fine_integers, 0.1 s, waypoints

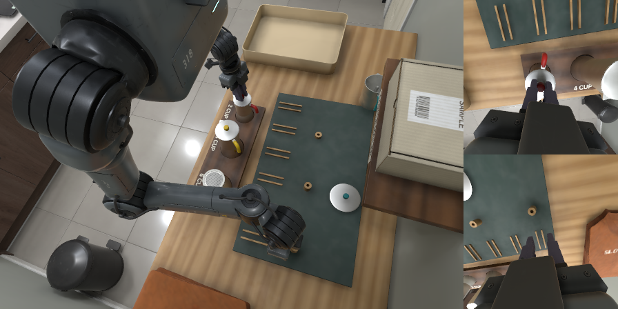R 311 -243 167, 0 0 -100, 0 -100 0, 27. L 39 213 144, 19 -6 -98, -29 -96 1, 16. Base. Camera 325 -371 970, -26 38 -89, 93 33 -13
31084,-24266,16733,-31368,-60,7,2719,3860,21318,14417,30579,-4570,3040,1645,0,0,0

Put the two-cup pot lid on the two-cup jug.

31086,-24269,16732,-31438,42,-18,2719,3847,21320,14430,30607,-4446,3034,2745,0,54,0
